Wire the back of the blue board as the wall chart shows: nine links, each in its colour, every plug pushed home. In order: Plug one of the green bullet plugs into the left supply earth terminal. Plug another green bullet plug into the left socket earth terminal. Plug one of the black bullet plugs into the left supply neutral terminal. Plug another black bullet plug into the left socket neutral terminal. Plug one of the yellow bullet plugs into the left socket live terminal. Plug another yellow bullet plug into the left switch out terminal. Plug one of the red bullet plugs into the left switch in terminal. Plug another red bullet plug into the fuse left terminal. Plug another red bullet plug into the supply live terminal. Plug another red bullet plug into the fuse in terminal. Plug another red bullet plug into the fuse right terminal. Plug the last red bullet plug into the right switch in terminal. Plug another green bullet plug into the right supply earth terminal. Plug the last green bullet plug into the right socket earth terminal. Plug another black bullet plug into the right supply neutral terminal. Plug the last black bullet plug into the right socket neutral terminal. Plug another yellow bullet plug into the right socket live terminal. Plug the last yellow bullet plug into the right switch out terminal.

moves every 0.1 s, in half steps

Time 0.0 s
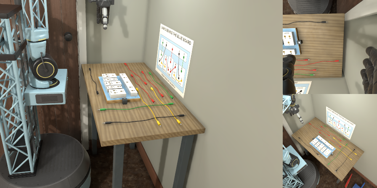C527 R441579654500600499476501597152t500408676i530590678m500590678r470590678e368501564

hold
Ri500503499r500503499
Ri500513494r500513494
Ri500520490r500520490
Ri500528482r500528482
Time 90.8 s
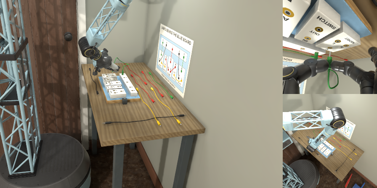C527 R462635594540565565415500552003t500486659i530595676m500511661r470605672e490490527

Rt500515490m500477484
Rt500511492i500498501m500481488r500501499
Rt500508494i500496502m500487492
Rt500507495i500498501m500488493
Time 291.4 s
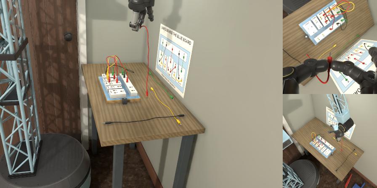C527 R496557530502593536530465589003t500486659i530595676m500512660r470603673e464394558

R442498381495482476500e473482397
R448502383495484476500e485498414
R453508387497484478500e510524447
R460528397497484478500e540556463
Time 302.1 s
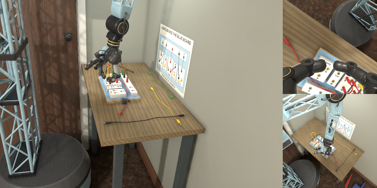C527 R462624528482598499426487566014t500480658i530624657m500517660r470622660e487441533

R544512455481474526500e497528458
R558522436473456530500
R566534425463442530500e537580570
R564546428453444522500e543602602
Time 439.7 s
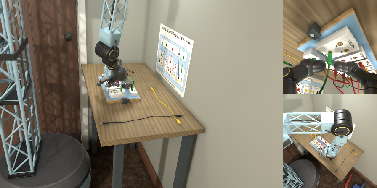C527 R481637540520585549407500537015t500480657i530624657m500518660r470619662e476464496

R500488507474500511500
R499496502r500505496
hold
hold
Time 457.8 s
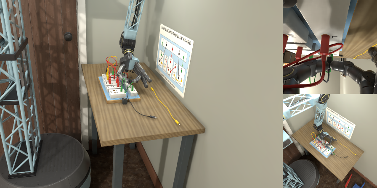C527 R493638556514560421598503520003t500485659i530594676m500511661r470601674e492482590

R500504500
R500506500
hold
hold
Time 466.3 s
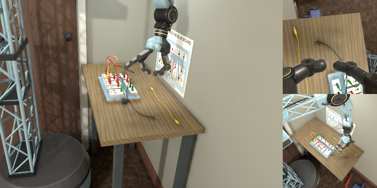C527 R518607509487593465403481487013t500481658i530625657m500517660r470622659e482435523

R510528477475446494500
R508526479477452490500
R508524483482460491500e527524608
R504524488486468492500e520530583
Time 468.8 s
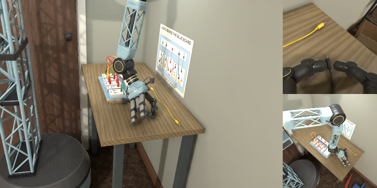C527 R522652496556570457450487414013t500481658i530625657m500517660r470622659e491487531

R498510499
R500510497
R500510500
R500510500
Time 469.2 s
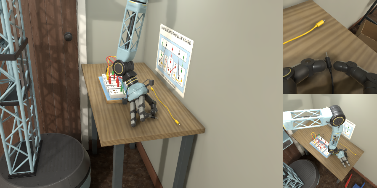C527 R522655496556570457450487414013t500481658i530625657m500517660r470622659e491490531

R500510500
R498510499
R498498499
R497498500r500502498
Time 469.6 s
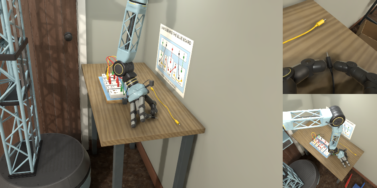C527 R522655496556570457450487414013t500481657i530625657m500517660r470623659e491490531

R500500500t500499501r500504497
hold
Rr500502498
hold
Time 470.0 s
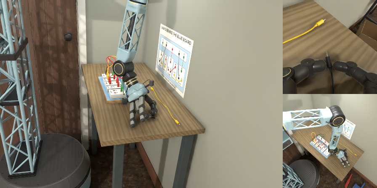C527 R522655496556570457450487414013t500481658i530625657m500517660r470625656e491490532

Rt500503500m500497500
Rt500505500m500495500
Rm500495500
Rt500504500m500495500
Rt500504500m500495500
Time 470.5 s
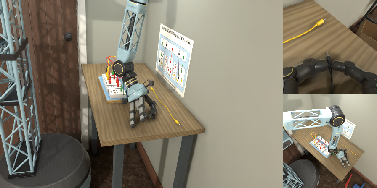C527 R522655496556571457450487414005t500484658i530625657m500513660r470625657e491490532

Rt500500499m500497498r500499501
Rt500505496i500495505m500490493r500494505
Rt500507495i500493506m500487491r500493506
Rt500506496i500493506m500490494r500493506
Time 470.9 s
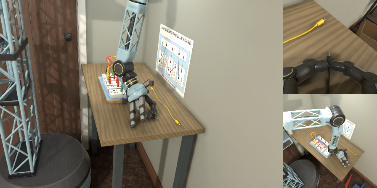C527 R522655496556570457450487414004t500484658i530621660m500511660r470621660e491490532

Rt500508495i500492506m500488494r500492506
Rt500510494i500492506m500486492r500492506
Rt500511493i500492506m500484491r500492506
R499500502t500513492i500492505m500482489r500492506
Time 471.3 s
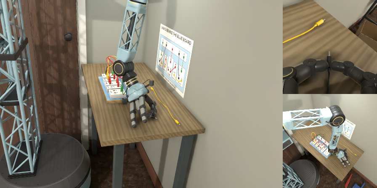C527 R522655496556570456450486414003t500484658i530612667m500511660r470617663e491490532

R500494500t500514491i500492505m500480487
R499486502t500515490i500493504m500478485r500492506
R498478503i500493504r500492505
R494470505i500494503m500478486r500492505
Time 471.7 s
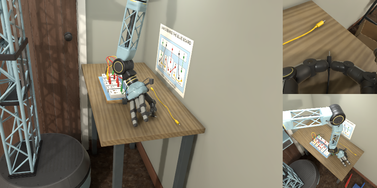C527 R522652497556571456450486414003t500485658i530603672m500511660r470609669e492488532

R488464506500500500500t500512493i500494503m500483491r500493504
R487470508t500509495i500494503m500489495r500492505e501470498
R494484505i500495502r500494503
R497496500
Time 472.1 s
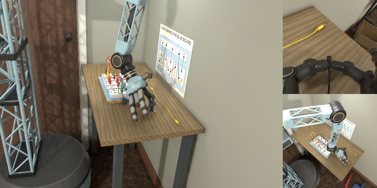C527 R519646498556571456450486414003t500485659i530596676m500511661r470600674e492482532

Rr500499500
R500500500i500499500r500498501
R499490502502502501500r500497501
R496466505503504502500
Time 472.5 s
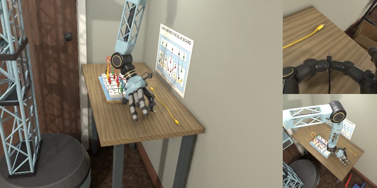C527 R519646498556571456450486414003t500485659i530594676m500511661r470598675e492481532

R494436508505508506500e502426517
R489412512508514509500t500509494i500501500m500487493r500499500e499394524
R488396513510518510500e492374521
R485392514512518511500t500510493m500485491
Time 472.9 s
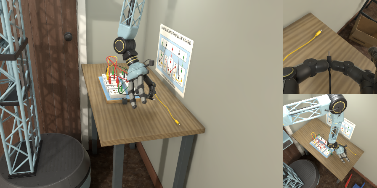C527 R517628500548576456443488419003t500485659i530595676m500511661r470595676e492460536

R486394515513518510500t500512492m500483489
R485398516514522511500t500513491m500480488
R481404518519526514500t500515490m500478486
R477408520524530515500t500516489m500476484
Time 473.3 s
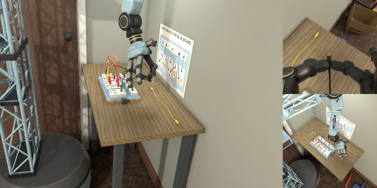C527 R513607504535584458432492427003t500485659i530595676m500511661r470595676e485433540

R473414522531536516500e454388535
R467424528538542516500e455402536
R465430534544544515500e457416538
R456436539550552513500e455426516
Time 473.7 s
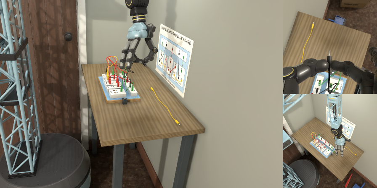C527 R506590510516595474414501449003t500485659i530595676m500511661r470595676e475411545

R442440547559560512500e452436484
R430450553563562512500e453450452
R423460560566562512500e455464426
R415480566564560511500e469490422
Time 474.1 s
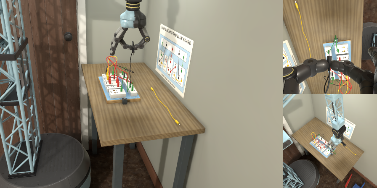C527 R494580520505600508401506488003t500485659i530595676m500511661r470595676e464399536

R415498566563558510500e493518432
R426520559556552505500e517550438
R448542543548544496500e531576426
R460560530541538488500e529598399
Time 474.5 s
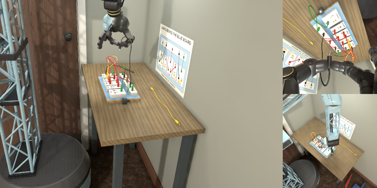C527 R476582536514587547406497534002t500485659i530595676m500511661r470595676e466407522

R466568519535534486500
R476576512527528488500
R485584506521524488500
R491590506518520489500
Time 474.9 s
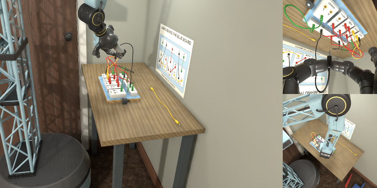C527 R472597540533574559415496553002t500485659i530595676m500511661r470595676e469432501

R490594503514516491500
R493596500513514492500
R494600501509512494500
R496608502506510495500
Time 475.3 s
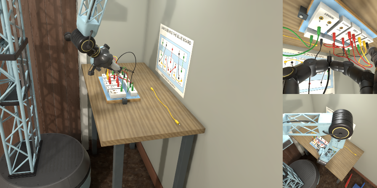C527 R470618540542566562421494561003t500485659i530595676m500511661r470595676e470460488

R496604502505508496500e492618471
R497580500e492584481
R498548499
R500522500
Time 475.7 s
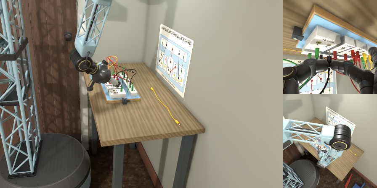C527 R470635540546563562423494563003t500485659i530595676m500511661r470595676e468479484

Rt500516488m500478486r500499500
Rt500513491i500498501m500483490r500498501
Rt500510493i500496501m500488494r500496502
Rt500509493i500497501m500490494r500498501
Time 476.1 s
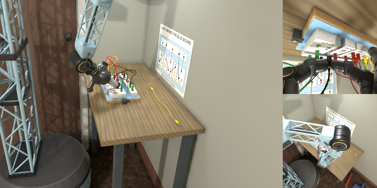C527 R470636540546564562423494563003t500485659i530593677m500511661r470593677e468480484

Ri500499500r500499500
Rt500508494i500502499r500502499
hold
hold
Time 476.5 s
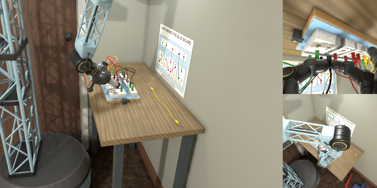C527 R470636540546564562423494563003t500486658i530593677m500512662r470594676e468480484

hold
R498502499
R498506499501498496500
R498506499
hold
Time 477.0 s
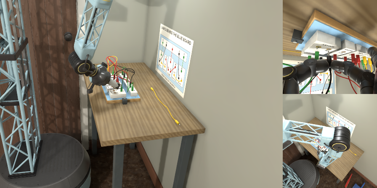C527 R470637540546563563422495563003t500486658i530593677m500512662r470594676e468481483

R500500500501500498500i500501500m500488493
R502504501
R500508500
R500510500
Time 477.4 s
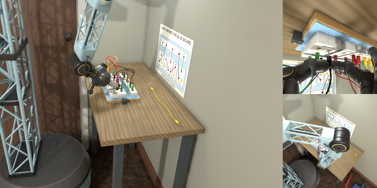C527 R470638540547562563422495562003t500486658i530594676m500512662r470594676e467483483

R499510502
R499510502m500486492r500501500
R500512500t500509495m500483489
R501512498t500509495m500480487
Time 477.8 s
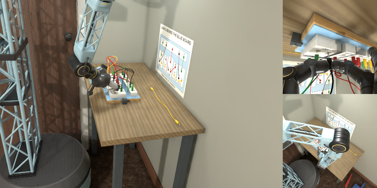C527 R470639540547562563422495562003t500487656i530594677m500513662r470595676e467484483

R500500500t500510495m500478485
Rt500511494m500476483
hold
Rt500511495m500475482
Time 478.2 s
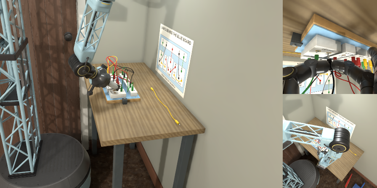C527 R470639540547562563422495562002t500487655i530594677m500513663r470595676e467484483

hold
hold
hold
Rt500507497i500499500m500478484r500499500
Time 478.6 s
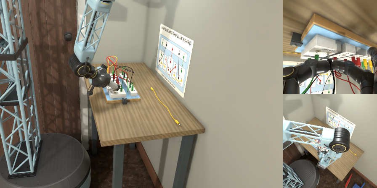C527 R470639540547562563422495562002t500488656i530594677m500513663r470595676e467484483

Rt500503499i500498501m500484488r500498501
R500498500t500503500i500499500r500499500
R500496500
R501496498505504504500i500501500
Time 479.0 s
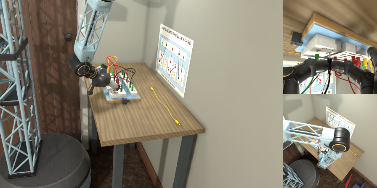C527 R470638540547562563422495563003t500485659i530593677m500511661r470593677e468484483

R501498498511512508500
R500500500516518512500t500508495i500501500m500487492r500501500
R498500499518518513500t500511492m500487493
R500500497518518513500t500514490m500488494
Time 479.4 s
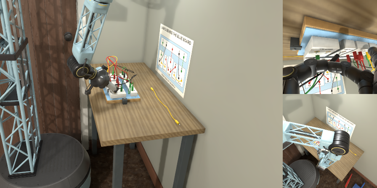C527 R470638540549559564432480570000t500486658i530594677m500504655r470594676e465485480

R501500498518518513500t500512492m500487494
R500502500513514510500t500513491m500485492
R500504500t500515490m500483490
R500506500502502501500t500515490m500482490
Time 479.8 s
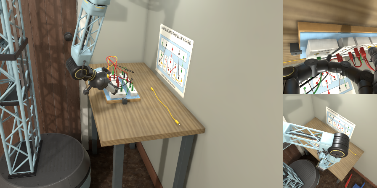C527 R470639540551557564439471574000t500487658i530594677m500504656r470594677e463487478

R499506502
R499506502t500515490
R500506500
hold
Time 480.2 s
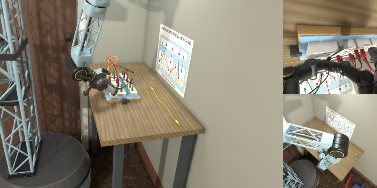C527 R470640540551557564439471574000t500487658i530594677m500504656r470594677e463489478

R500502500t500516490
Rm500481489
hold
hold
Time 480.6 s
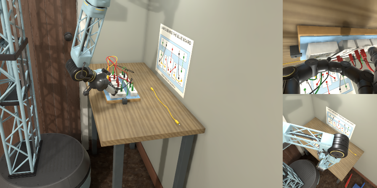C527 R470640540551557564439471574000t500487659i530594677m500504657r470594677e463489478

hold
Rt500516489
hold
hold
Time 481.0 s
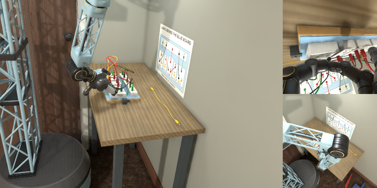C527 R470640540551557564439471574000t500487659i530594677m500504657r470594677e463489478

hold
hold
hold
hold
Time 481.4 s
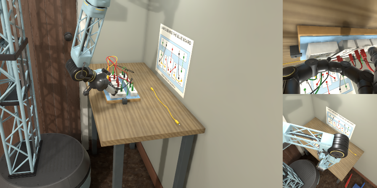C527 R470640540551557564439471574000t500487659i530594677m500504657r470594677e463489478

hold
R490500493
R480498487t500512492i500506497m500486492r500506497
R467496480t500501497i500517491m500500499r500517491
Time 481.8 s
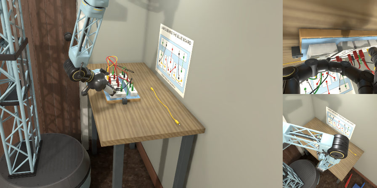C527 R467640538551557564439471574000t500487659i530597676m500505657r470597675e462489477

R461492476499500502500t500491500i500523486m500513502r500522487
R467488478495502504500t500489501i500517489m500516503r500520487
R475480484487506508500t500492501i500515489r500515489
R479466482474512518500t500496500i500511491m500507502r500510492
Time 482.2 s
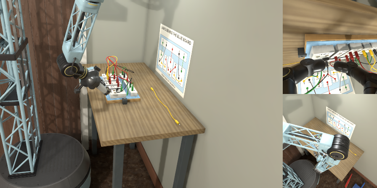C527 R461637534551562560442473577016t500479659i530617663m500518659r470619662e460485475

R480450477463518530500r500506495
R491444476461520536500t500499499
R505444476463522540500i500503497e560366597
R517446478466520542500e551362606
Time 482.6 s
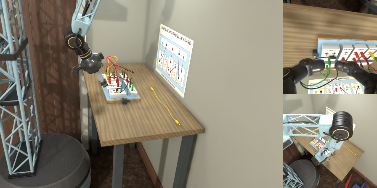C527 R459627527540585534459483590019t500478658i530622660m500520660r470625657e470459488

R527446480471518546500e541366618
R537450480476514545500e531380618
R552458484484512541500e514404591
R562468484491508536500e492432537
